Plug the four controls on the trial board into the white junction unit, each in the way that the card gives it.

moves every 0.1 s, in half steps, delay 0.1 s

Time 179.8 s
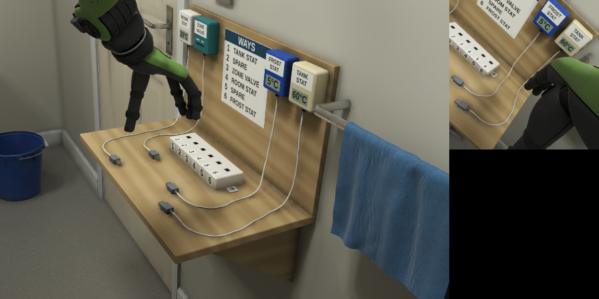C525 R477586464500600500573500568096t515488623i521606624m504606625r487607622e459486394

hold
Rm500498500
Ri498500500m500481499r500489501
Ri496500500m500456485r500458494
Ri495500500m502444462r502436467
Rm502458456r503448447
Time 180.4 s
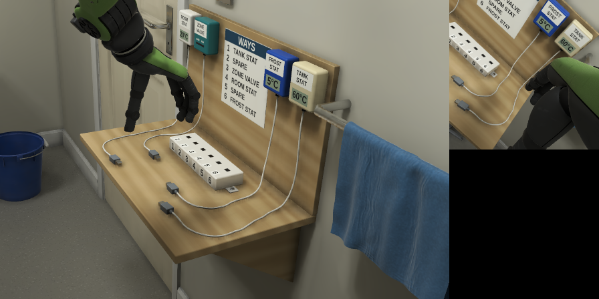C525 R477586464500600500573500568081t515488623i518606624m504562610r488564615e459486394

Ri498500500m502481468r502476456
Rr501496478
Rm500498493r500499493
Rm500500495r500500495
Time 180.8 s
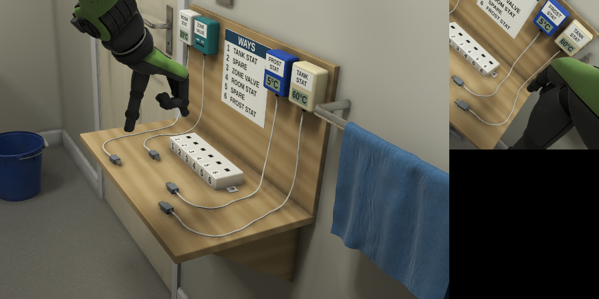C525 R477586464500600500573500568071t515488623i516605624m506543578r490539570e459486394

B500500504
B500500513
B500500527
R501500503 B500500541
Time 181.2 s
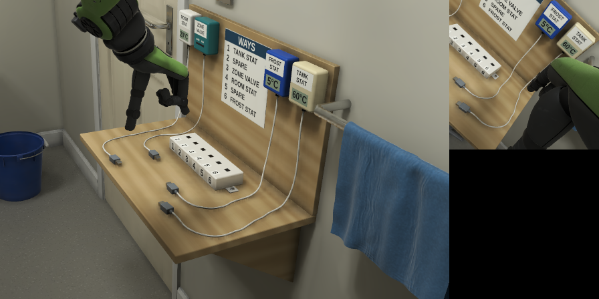C525 R477586469500600500571500571072t515488623i516605624m506544574r490540566e462486398

B500500552
R500498504 B500500561
B500500567
B500500572
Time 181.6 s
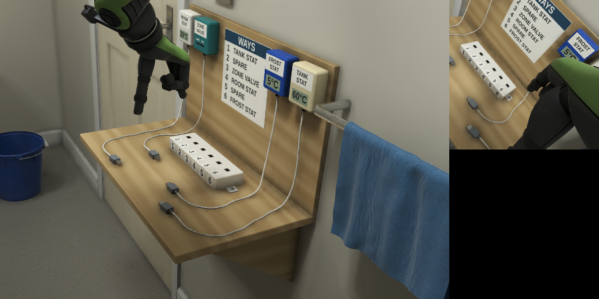C525 R475585491500600500557500582072t515488623i516605624m506544574r490540566e473486419

B500500575
B500500576
B500500573
B500500567
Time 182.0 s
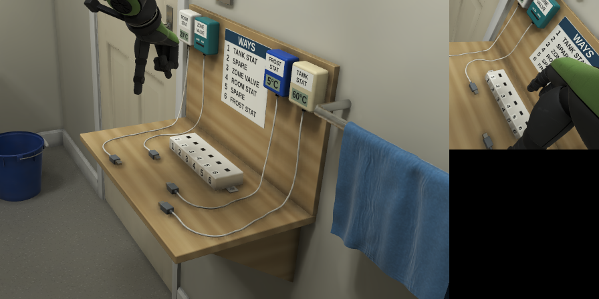C525 R467585518500600500537500593072t515488623i516605624m506544574r490540566e481486447

B500500559
B500500549
B500500538
B500500525
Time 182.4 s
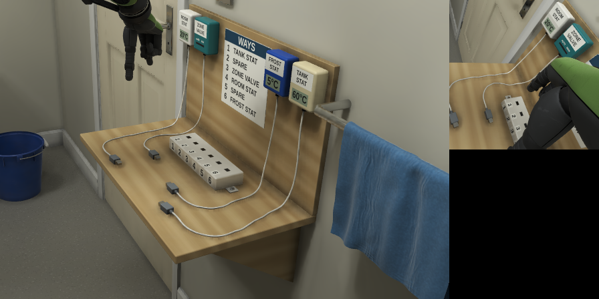C525 R458585535500600500522500597072t515488623i516605624m506544574r490540566e483486467

R501500498 B500500513
R501502498
hold
hold
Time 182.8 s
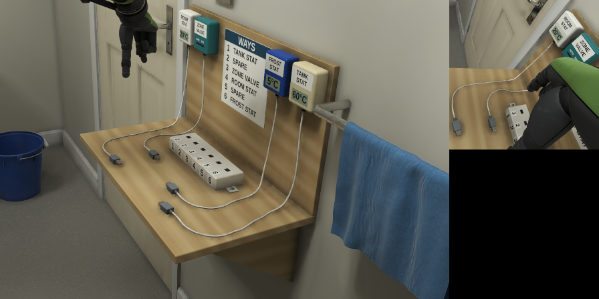C525 R456586537500600500520500598072t515488623i516605624m506544574r490540566e482486470

hold
hold
R500502500
R500512500e500512500
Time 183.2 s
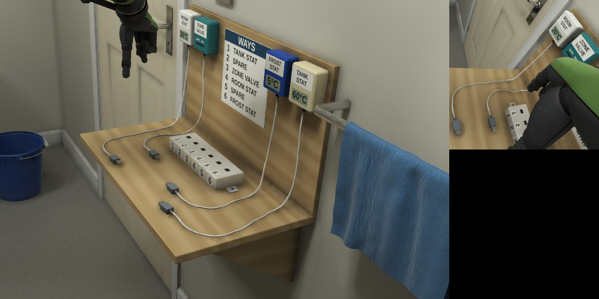C525 R456586537500600500520500598072t515488623i516605624m506544574r490540566e482486470

R500528500e501528503
R499544502e501542498
R499554502e499550495
R499556502e498552492
